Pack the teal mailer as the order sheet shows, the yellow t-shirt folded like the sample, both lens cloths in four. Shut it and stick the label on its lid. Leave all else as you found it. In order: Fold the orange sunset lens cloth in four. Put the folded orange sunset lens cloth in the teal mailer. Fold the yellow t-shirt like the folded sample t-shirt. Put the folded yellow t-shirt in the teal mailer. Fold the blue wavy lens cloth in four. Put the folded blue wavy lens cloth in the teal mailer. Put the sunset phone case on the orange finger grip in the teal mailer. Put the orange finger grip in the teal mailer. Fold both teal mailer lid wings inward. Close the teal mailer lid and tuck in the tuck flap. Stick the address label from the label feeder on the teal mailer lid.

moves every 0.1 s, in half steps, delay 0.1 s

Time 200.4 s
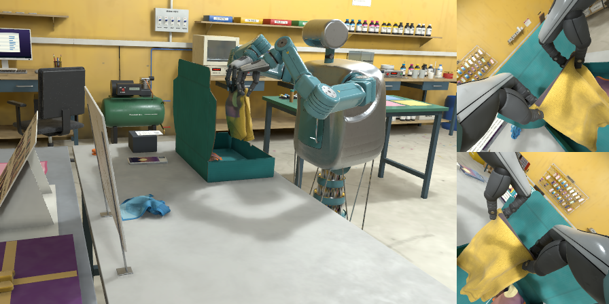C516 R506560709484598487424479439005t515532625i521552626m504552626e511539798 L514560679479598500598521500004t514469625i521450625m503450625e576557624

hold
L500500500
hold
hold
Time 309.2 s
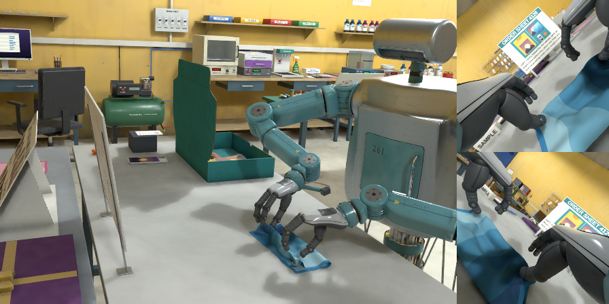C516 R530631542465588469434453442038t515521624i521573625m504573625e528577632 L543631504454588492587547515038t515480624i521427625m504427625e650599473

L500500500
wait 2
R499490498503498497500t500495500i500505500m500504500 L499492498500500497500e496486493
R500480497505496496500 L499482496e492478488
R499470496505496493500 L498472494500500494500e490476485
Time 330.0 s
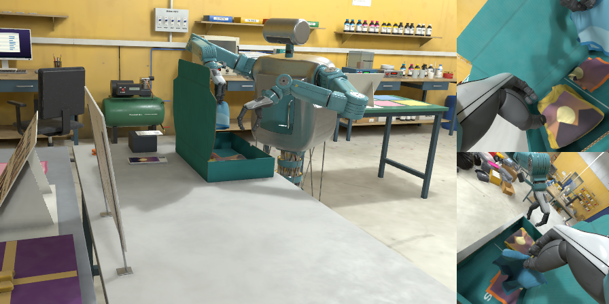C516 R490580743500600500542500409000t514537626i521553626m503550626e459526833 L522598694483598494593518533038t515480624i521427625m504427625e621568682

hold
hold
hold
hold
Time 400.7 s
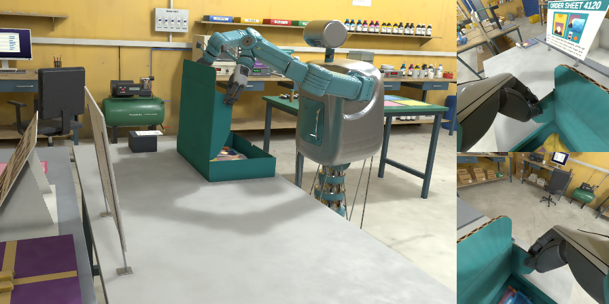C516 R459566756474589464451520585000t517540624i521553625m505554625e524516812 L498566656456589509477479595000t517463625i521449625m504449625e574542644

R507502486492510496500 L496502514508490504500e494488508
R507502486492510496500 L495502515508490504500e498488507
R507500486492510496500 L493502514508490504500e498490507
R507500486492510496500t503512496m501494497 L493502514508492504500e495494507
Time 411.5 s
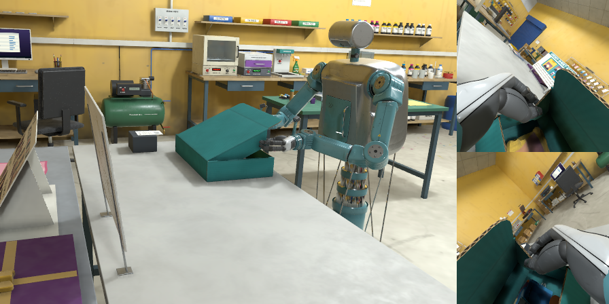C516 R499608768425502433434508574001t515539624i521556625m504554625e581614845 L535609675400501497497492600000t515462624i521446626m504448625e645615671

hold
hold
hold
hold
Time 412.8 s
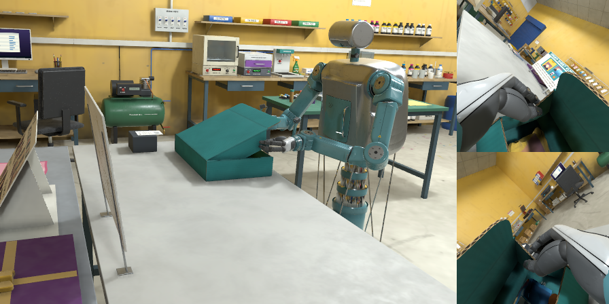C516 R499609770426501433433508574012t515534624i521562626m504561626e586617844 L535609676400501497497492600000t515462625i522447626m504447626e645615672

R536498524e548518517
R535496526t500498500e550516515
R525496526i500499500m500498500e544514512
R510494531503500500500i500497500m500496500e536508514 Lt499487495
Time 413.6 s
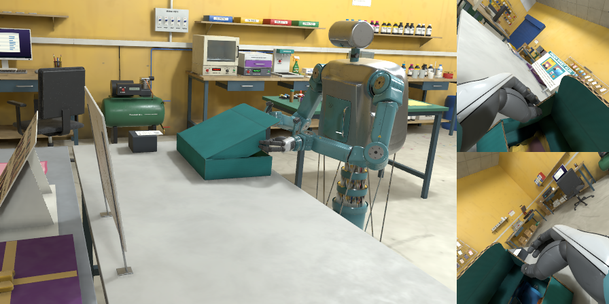C516 R506607782427504432432504573026t515527624i521567625m505568625e601621851 L535609676400501498498492600000t514463624i522449626m504447626e645616672

R480482557520492502500e494470558
R484480545523492502500e481460561
R489482530523492502500e477460553
R495486515e485474531 Lt500486495
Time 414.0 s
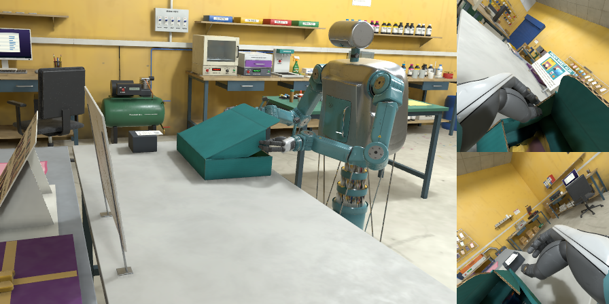C516 R503603793431513429428494569025t515527624i521567625m505567625e601615862 L535609676400501498498493600000t514463624i522449626m504447626e645615672

hold
hold
hold
hold
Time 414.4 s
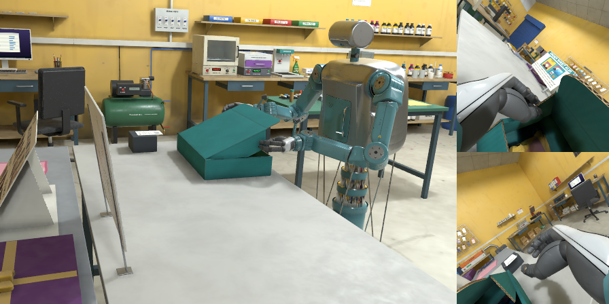C516 R502602795432517428427490567025t515527624i521567625m505567625e599612866 L535609676400501498498493600000t514463624i522449626m504447626e645615672

hold
R499502498
R499504498 Lt501486495
hold
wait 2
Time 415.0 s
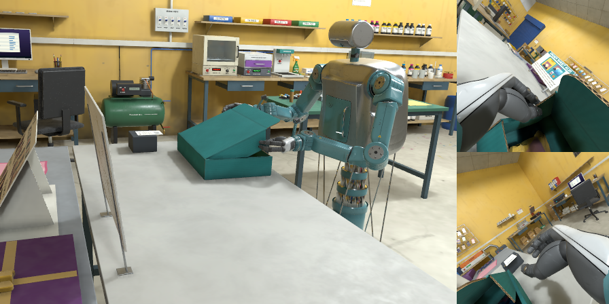C516 R502602795432517428427490567025t515527624i521567625m505567625e599612866 L535609676400501498498493600000t515463624i522449626m504447626e645615672

R500490500507498499500t500505500i500496500m499496500
R497478500514496501500
R496470498520494502500t500505500i500496500m500496500
R494464500523492502500t500505500i500496500m500496500
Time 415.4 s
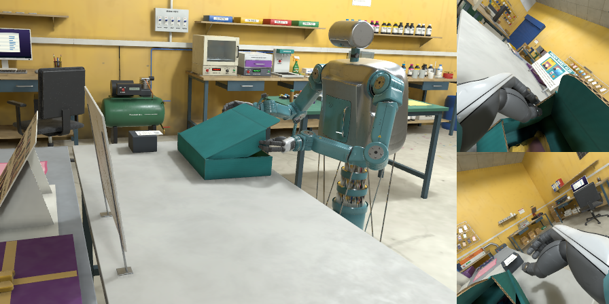C516 R502600795433521428425485565018t515531624i521564625m504564625e597610868 L535609676400501498498493600000t515463624i522449626m504447625e645615672

R493456498527490501500t500504500i500496500m500496500
R493452498528490499500t500505500i500496500m500496500e452438533
R495452497530488501500t500505500i500496500m500496500e452434530 Lt502486495i498507497
R495452497533488501500t500505500i500496500m500496500e457434526
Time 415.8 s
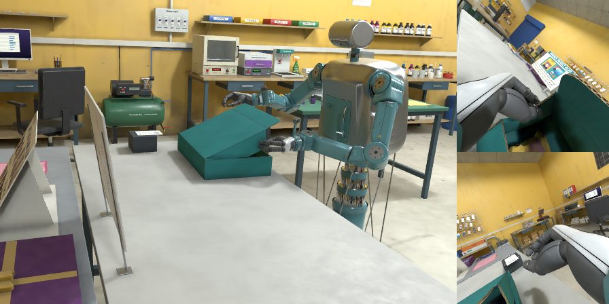C516 R500591795438535430421473556008t515536625i521559625m504559625e588600874 L535609676400501498498493600000t515463624i522449626m504447625e645615672

R495454497533488501500t500505500i500495500m500496500e462438520
R495456497533488501500t500505500i500495500m500496500e466440516
R496462498533488501500i500495500m500495500
R497468497530490501500i500496500m500495500
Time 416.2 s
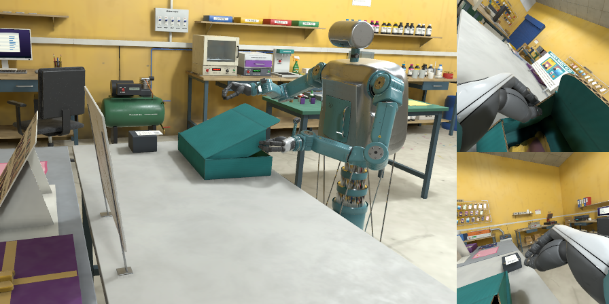C516 R500582794444551435417461540000t515541625i521554626m504555625e580587878 L535609676400501498498493600000t515463624i521449626m504447625e645616672

R502474493528490502500t500505498i499496498m500499499
R505478485528490502500t502516494i499490496m500497498
R511480472530490501500t502520492i499488494m501496497
R514482461530488501500t502510497i499493498m500498500
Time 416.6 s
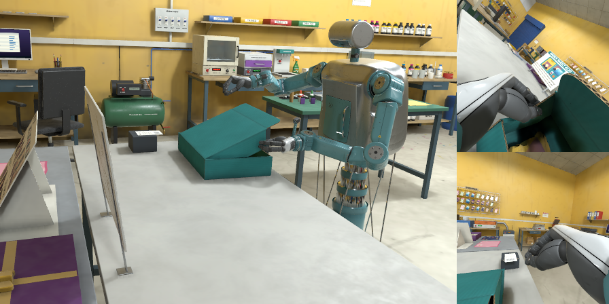C516 R500578792448564443415453525000t514544624i521552625m504551624e575580879 L535609676400501498498493600000t515463624i521449626m504447625e645616672

R520482452530488501500t501502499i499497499m500501500
R524482445528490502500m500501500
R529484439527490501500i500497499
R531486434527490501500t501503499e449496431
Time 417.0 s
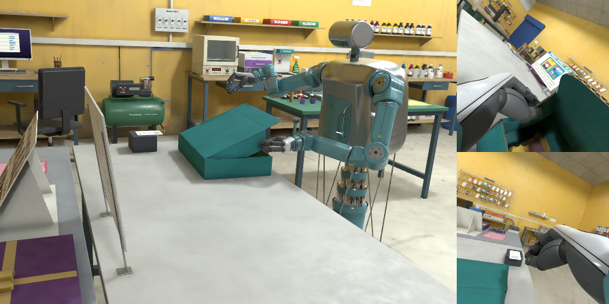C516 R505574782451575454414449508000t514543624i521552626m504552624e567580870 L535609676400501498498493600000t515463624i521449626m504447625e645616672

R531488432527490501500
R531490432525490502500
R530492433523492502500
R529496436521492500500
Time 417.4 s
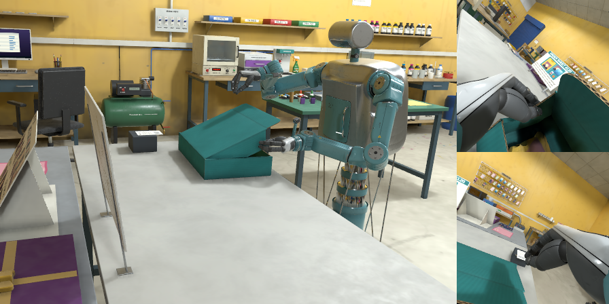C516 R511572768454582466415449492000t514543624i521553626m504552624e556580855 L535609676400501498498493600000t515463624i521449626m504447625e645616672

R532502433520492499500
R534506429518494500500e478488419
R537512424517494501500e483488415
R539516419517494501500e489490413
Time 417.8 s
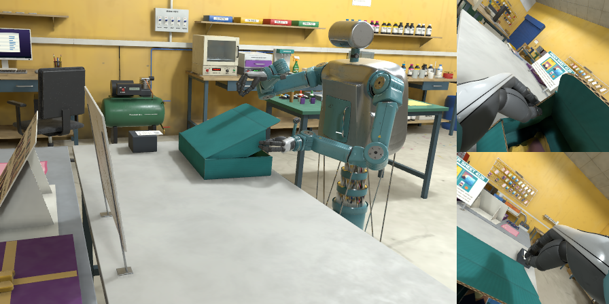C516 R518573754455586476415450481000t514543624i521553626m504552624e550578837 L535609676400501498498493600000t515463624i521449626m504447625e645616672

R539520422514494501500
R535522431513494500500
R530524448510496499500 Lt503486495
R522524468506498500500i500498499
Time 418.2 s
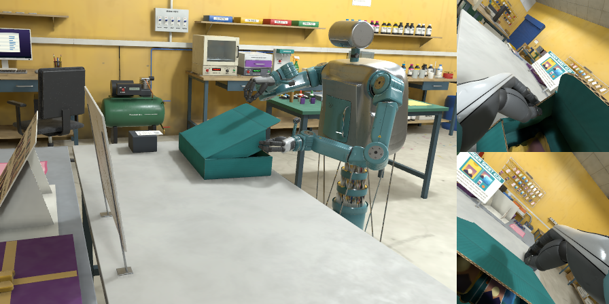C516 R525577739456588484416453472000t514543624i521553626m504552624e548577820 L535609676400501498498493600000t515463624i521449626m504447625e645616672

R517524486
R514524498
R511524504m500499500
R507522505
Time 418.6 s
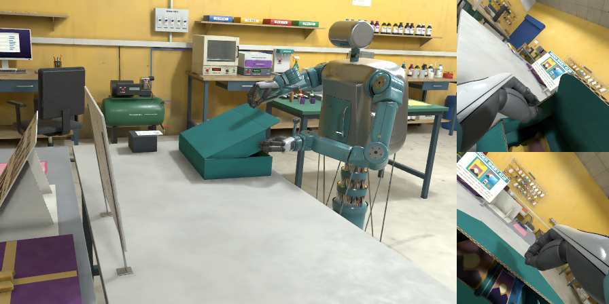C516 R529582736456588485417453471000t514544624i522553626m504552624e550579816 L535609676400501498498493600000t515463624i521449626m504447625e645616672

R505516503500500503500
R508514504498500504500
R510514502498500507500
R508516504496500508500e501506510
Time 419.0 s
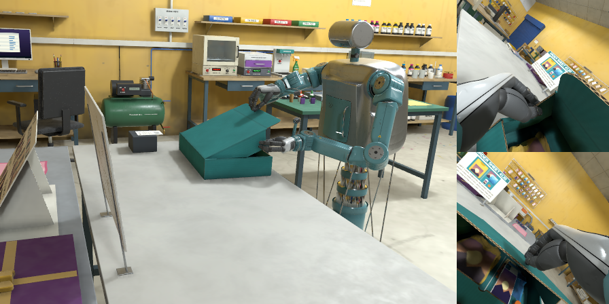C516 R530586737454587484418451472000t514544624i522553626m504552624e550581817 L535609676400501498498493600000t515463624i521449626m504447625e646616672

R508520504496500511500t500502499
R508522504498500510500
R507520502498500507500t501512494i499490496m500496498
R504518502498500504500t503523488i498482492m500492496
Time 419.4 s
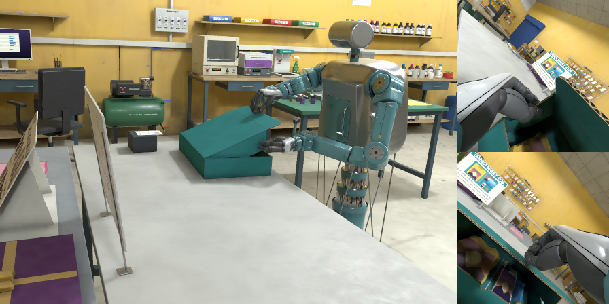C516 R532589738447583482421444473000t514546623i522554626m504552625e551583819 L535610676400501498498493600000t514463624i521449626m504447625e646616672

Rt504525486i498480490m501491495
Rt504522488
R498506501500500500500t504515492i504485494m501494497
Rt503506496i504491497m499497499
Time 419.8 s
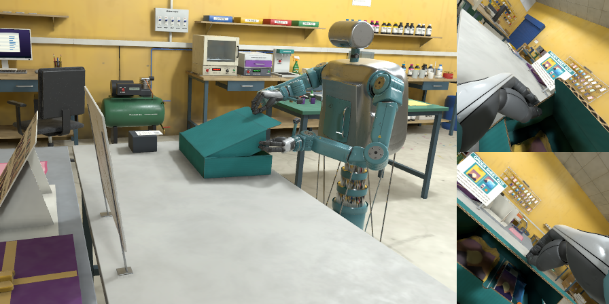C516 R532590738446582481422443473000t513549621i518554626m505552624e552585819 L535610676400501498498493600000t514463624i521449625m504447625e646616672

Rt501498499i502497499m499500500
R495494497502500496500t500494501i499502501m499501501 L500496500
R485476495505500490500t500499499i499498499m500499500 L499494498t504485495i500506498m500505498e502502506
R481462493507500486500t502512494i499489496m500495498 L499492498e502506512
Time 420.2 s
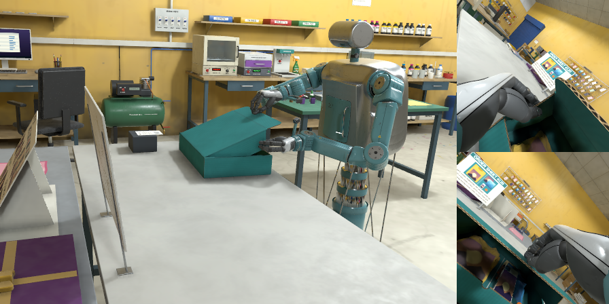C516 R531589737448583481421444473000t514547620i523554626m503553625e551584819 L535609676400501498498493600000t514463624i521449625m504447625e645616672

R482458494507500484500t503523487i498482491m501491495 L500494500e503508513
R488468495505500488500t502517491i498487494m501494497 L498496501e501506510
R493484498500500494500t502508495i501493497m501497498
R499496498t503500499i505499500m501499500
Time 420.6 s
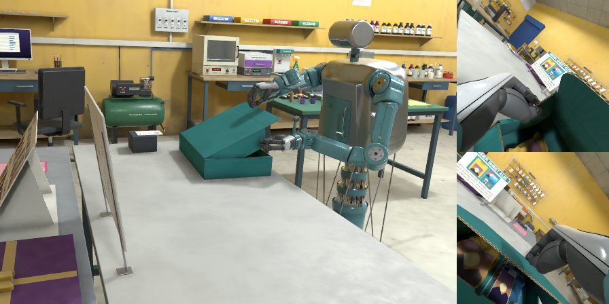C516 R528582736456588485416453471000t512549619i522550624m502552625e550579816 L534608676400501498498493600000t516463624i522449626m504447626e646617674

Rt500492502i500506503m501501501
Rt499493502
hold
Rt500502499i499496498m500499499
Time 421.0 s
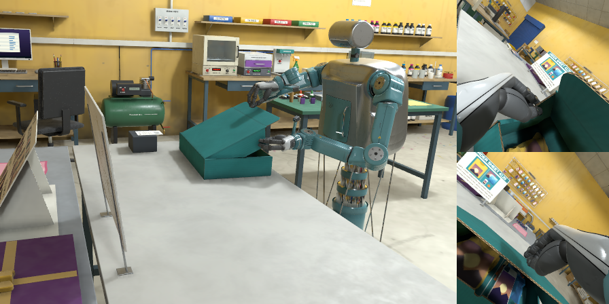C516 R528582736456588484416453471000t513544620i524555627m504553626e549579816 L534608676400501498498493600000t516462624i522449626m504447626e646617675

Rt502517494i498486494m500494497 Lt502492498i499503499m500503499
Rt504528487i497480489m501490494 Lt500501500i500501500m500501500e505506509
Rt500489504i499503502m500499501 L502500499i500499500m500499500
Rt500489504 Lt500501500i500498500m500498500
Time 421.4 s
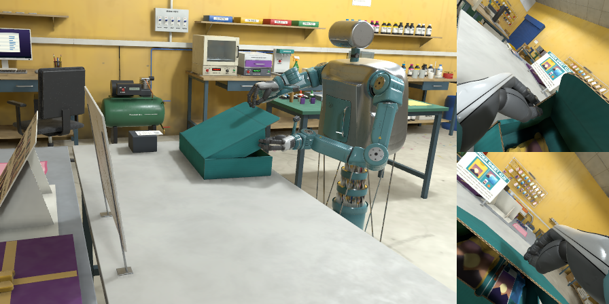C516 R528582736456588484416453471000t512549619i521547624m503553625e549579816 L535608676400501498498493600002t516464625i522448626m504447626e646617675

Rt501490503i503505502 Lt500501500i500495501m500497500
Rt501494501 Lt500502500i500495501m500497500
Ri501501500 Lt500508500i500485500m500491500
Rt501499501i500502501 Lt500510499i500480498m500489499
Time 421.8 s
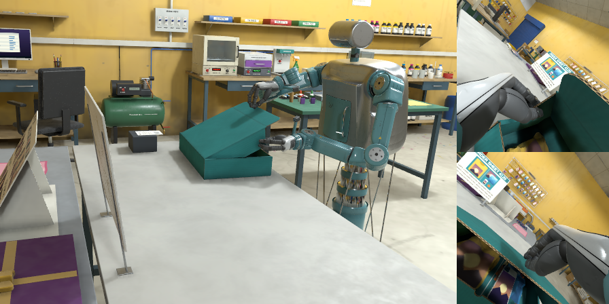C516 R528582736456588484416453471000t513538623i522550626m503551626e549579816 L535608676400501498498492600006t515466625i521447626m504444626e647618675

Rt501498501i500502501 Lt500507500i500486499m500491500
Rt501499501 Lt500502500i500495499m500495500
Rt501501501i499500500
Ri499500500
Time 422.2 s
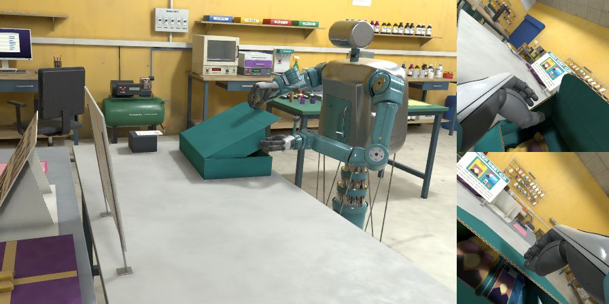C516 R528582736456588484416453471000t514537624i522551626m503551626e550579816 L535608676400501498498492600026t515474625i521432625m504433625e647618675

Rt501503501 Li500501500
Rt501504500 L499500498e502508512
Rt501505500 L500500497e506510516
Rt502512496i499492497m501495498 Le506510516
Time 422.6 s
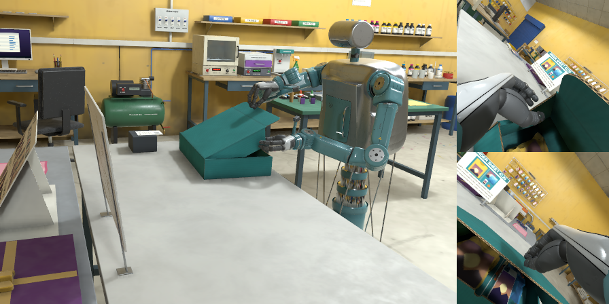C516 R528582736456588484416453471000t515540624i521551626m503551626e549579816 L535608676400501498498492600025t515473625i521433625m504433625e647618676

Rt503519492i498486494m501493496 L507500499
L514502501e516510513
Rt502514494i499489495 L527500504e530514519
Rt502507496i501493497m500498499 L536500509e539516527
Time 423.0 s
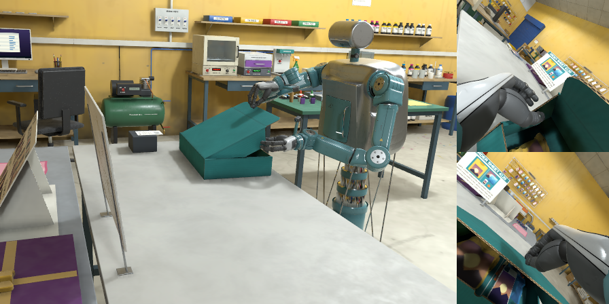C516 R528582736456588484416453471000t514543623i520551626m504548624e549579816 L537608676400501498498492600025t515473625i521433625m504433625e649620679

Rt501499499i502498499m500501500 L541500508e542516528
Ri501499500m500501501 L536502506e540516529
L531500497498500501500e538512526
L525498484496504501500e536506514
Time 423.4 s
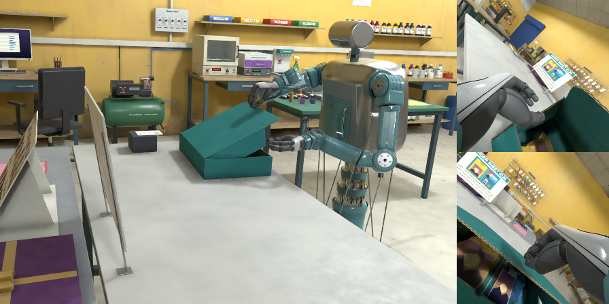C516 R528582736456588484416453471000t514541623i522551626m504549625e549579816 L545608677400501499499492600025t515473625i521433625m504433625e658623684

L524498466491508502500e543500501
L526498454486512502500e549494493
L528496447481514503500e553490489
Ri499498499 L529496444480518504500e549490490
